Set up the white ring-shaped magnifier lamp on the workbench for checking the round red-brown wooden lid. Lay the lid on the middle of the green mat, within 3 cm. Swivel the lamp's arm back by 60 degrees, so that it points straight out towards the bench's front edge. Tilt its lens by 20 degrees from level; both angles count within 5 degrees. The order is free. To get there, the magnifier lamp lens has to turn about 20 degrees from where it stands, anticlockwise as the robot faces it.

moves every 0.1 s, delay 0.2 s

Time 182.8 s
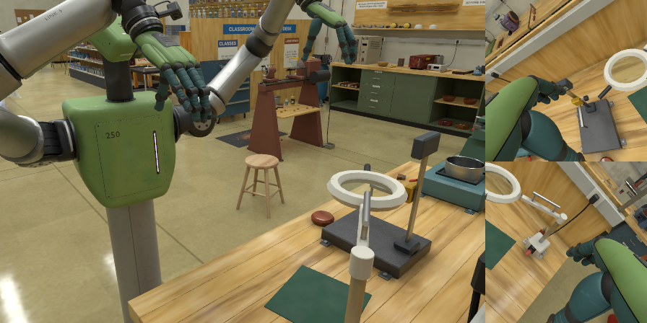C522 R472536411500600500583501444096t515488623i521606624m504606625r487607622l472604602e384528390 L553519485501600500417500556096t515512623i521394624m504394625r487393622l472396602e514515570

hold
R491496496 L500509505500498500500
R476491490 L501523512500494500500
R463486486 L502535517500491500500
R457484483e463499496 L503541520500490500500
R459484484e459494501 L504545521500489500500
R462485486e463495503 L504547521500489500500
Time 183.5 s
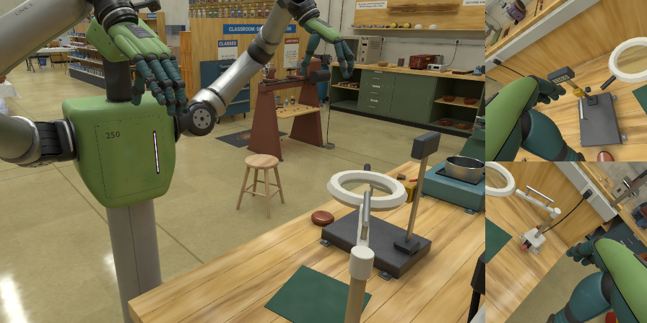C522 R460531406500600500582500443096t515488623i521606624m504606625r487607622l472604602e377529388 L554530491501600500412501548096t515512623i521394624m504394625r487393622l472396602e516521575

R475490490 L505546520501489501500
R490496495 L505547518501489501500e505534514
R499500499 L505548517501489500500e495524517
L505548517501488500500e488516518
L506548516501488500500e484507518
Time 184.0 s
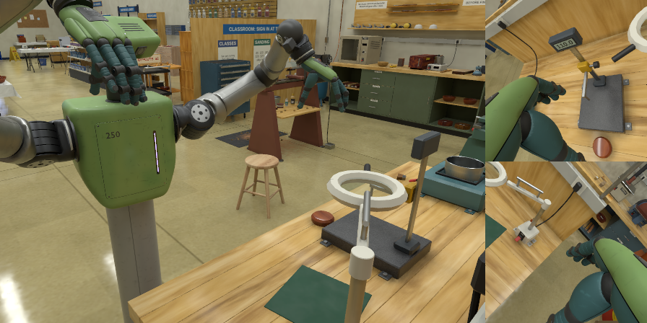C522 R447526400500600500583500444096t515488623i521606624m504606625r487607622l472604602e362528389 L556556501500600500404500528096t515512623i521394624m504394625r487393622l472396602e521543585

L507549515500489500500
L507549515500489500500
L507549514500488501500
L507548512501488501500
L507549511501489500500
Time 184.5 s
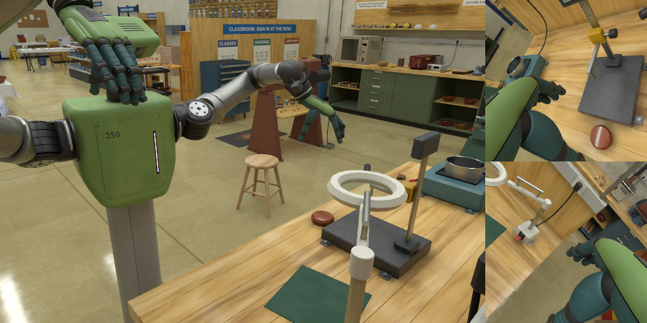C522 R447526401500600500583501443096t515488623i521606624m504606625r487607622l472604602e362528389 L560586510500600500400500504096t515512623i521394624m504394625r487393622l472396602e512546595

L507549511500489499500
L507549511500488500500
L508549509500488500500
L508550508500489500500
L507549508500489500500
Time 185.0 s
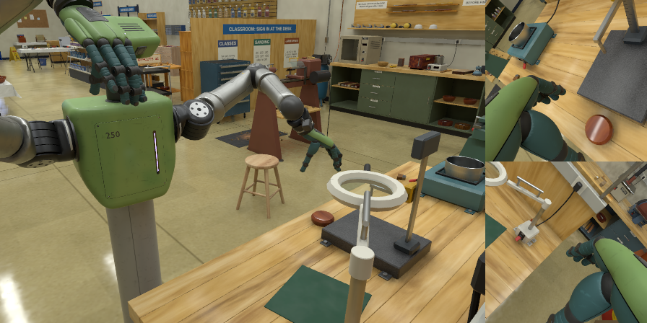C522 R447526400500600500583501443096t515488623i521606624m504606625r487607622l472604602e362528389 L564610516500600500401500485096t515512623i521394624m504394625r487393622l472396602e513545593

L507548507501489500500
L506544505501491500500
L504538504500495499500
L502526503500497499500
L501511501500499500500
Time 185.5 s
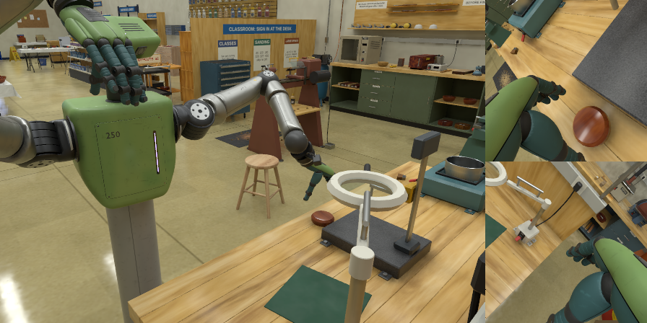C522 R447526400500600500583501443096t515488623i521606624m504606625r487607622l472604602e362528389 L568636519500600500406500467096t515512623i521394624m504394625r487393622l472396602e522551587

hold
hold
hold
hold
L505510501
L509521501
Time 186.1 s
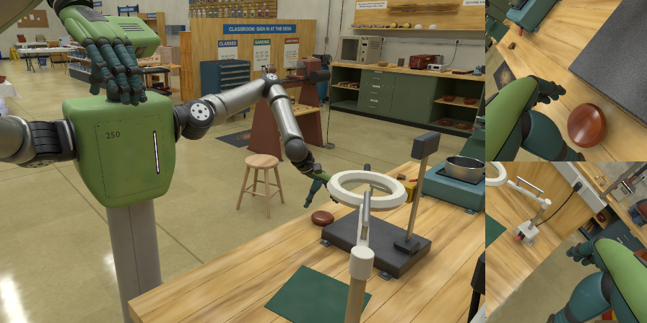C522 R447526400500600500582501443096t515488623i521606624m504606625r487607622l472604602e362528389 L568641520500600500406500466096t515512623i521394624m504394625r487393622l472396602e525553585

L507527501
L503526500t500498501i500502501m500503500r500503500l500502501
L500523500t500496501i500505501m500505500r500505500l500503502
L500518500t500496501m500505500r500505500
L500510501t500496501m500501500l500502501
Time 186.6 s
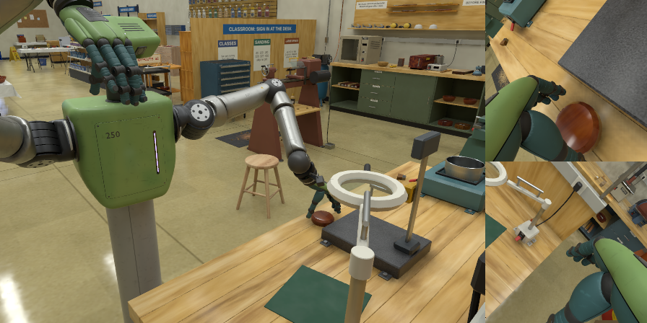C522 R447526400500600500583501444096t515488623i521606624m504606625r487607622l472604602e362528389 L571653520500600500406500466096t515511623i521396625m504395625r488395622l472397603e528558582

Lt500498500m500501500
Lm500501500
Lt500498500i500503500m500503500r500503500l500499500
Lt500493500i500509500m500508500r500508500l500503502
Lt500487500i500512500m500512500r500512500l501507503
Lt500494500i500503500m500502500r500506500l501507503
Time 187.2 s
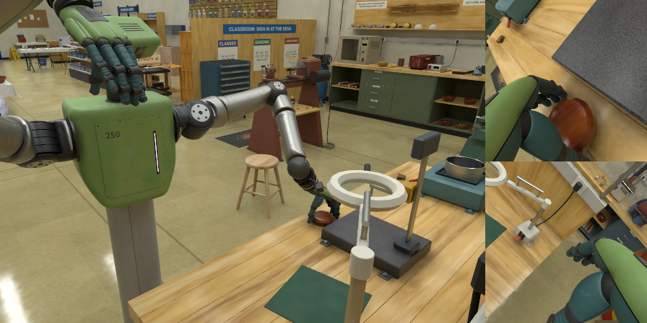C522 R447526400500600500582501443096t515488623i521606624m504606625r487607622l472604602e362528389 L571656520500600500406500466091t515506624i521400625m504400625r488399622l472399604e530560581

Lt500490501i500504501m500501500r500504500l500506503
Lt501474500i500513501m500505500
Lt502459495i499523500m500511500
Lt503459493i499525499m500512499
L500498499t503459492i499527498m500514499r500502500l500501500
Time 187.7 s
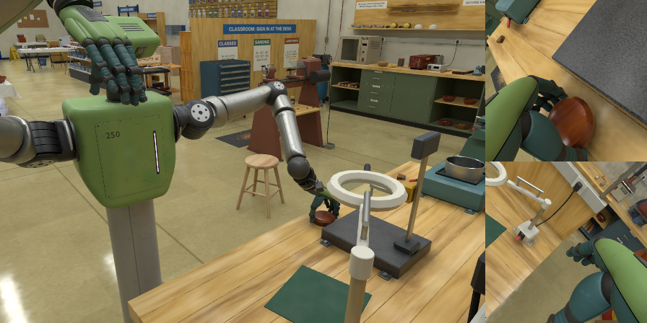C522 R447526400500600500582501443096t515488623i521606624m504606625r487607622l472604602e362528389 L571656520500600500406500466074t515496625i521407626m504407625r488410622l472408608e530560581

L500488498
L498476496i499528498r500502500
L495471491
L494472486
L496483490t502462494i499526499m501513499
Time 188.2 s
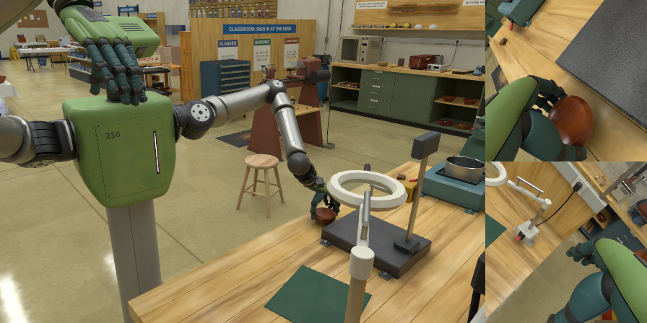C522 R447526400500600500583501443096t515488623i521606624m504606625r487607622l472604602e362528389 L570651519500600500406500466072t515494625i521407625m503407625r488412622l473414610e528558582

Lt502464494i499525499
L500500500t502465495m501512499
Lt502466495i499524499
L499498498
L495492486t502462494i499526499m501513499
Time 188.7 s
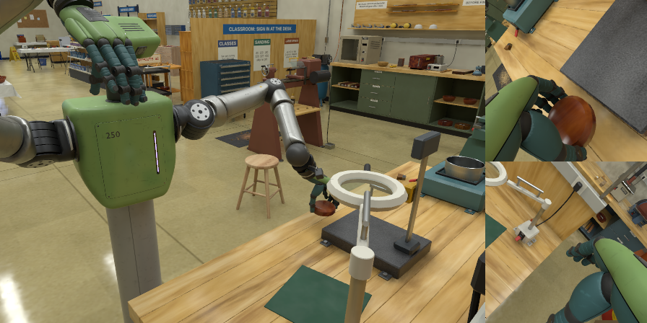C522 R447526400500600500583501444096t515488623i521606624m504606625r487607622l472604602e362528389 L569643515500600500406500466072t515494625i521407625m504407625r488413622l473414610e528558583

L490486473
L487486461498504501500
L485489454497509502500t502461493i499527499
L486493451497511502500
L486496449496512502500
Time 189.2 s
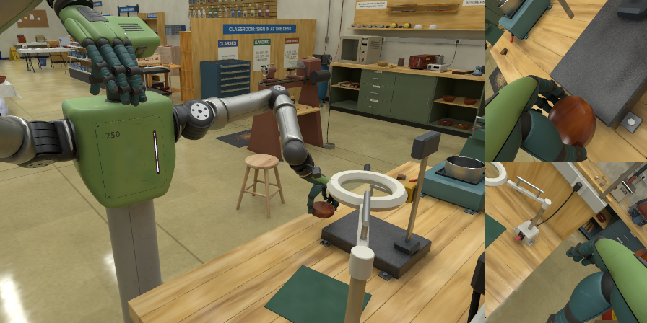C522 R447526400500600500582501443096t515488623i521606624m504606625r487607622l472604602e362528389 L564638502499600498405498469072t515494625i521407625m504407625r488413622l473414610e532564579

L488499449496512501500m500514499
L488501448497512500500
L488503447498512500500e514529461
L489505447498512500500
L490506447500513498500
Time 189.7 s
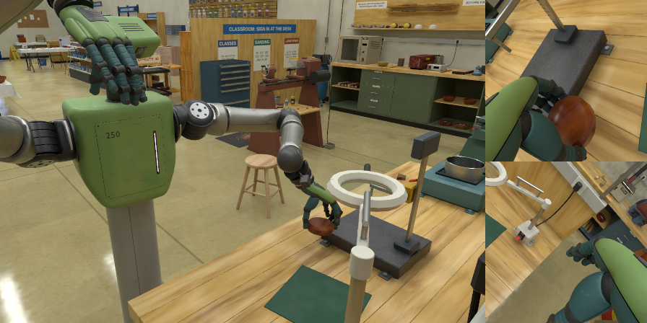C522 R447526400500600500582501443096t515488623i521606624m504606625r487607622l472604602e362528389 L556637473496600493400495492072t515494625i521407626m504407625r488413622l473414610e541581563

L490509448501513498500
L491511448502513497500
L491513449503513497500
L492516453503513497500e498514458
L493519459502511498500
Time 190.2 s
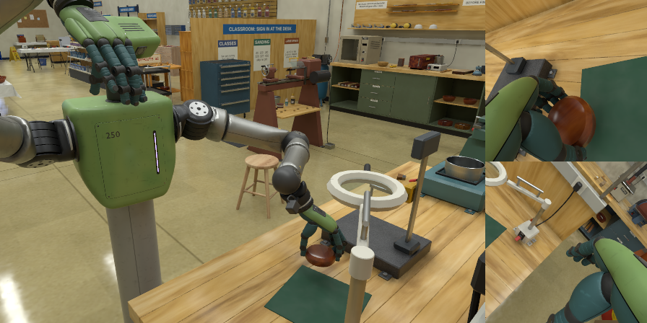C522 R447526401500600500582501443096t515488623i521606624m504606625r487607622l472604602e362528389 L551641444498600496401498516072t515494625i521407626m503407625r488413622l473414610e545595538

L495521469501508499500
L496523479500506499500
L499521488
L500517495
L500509499
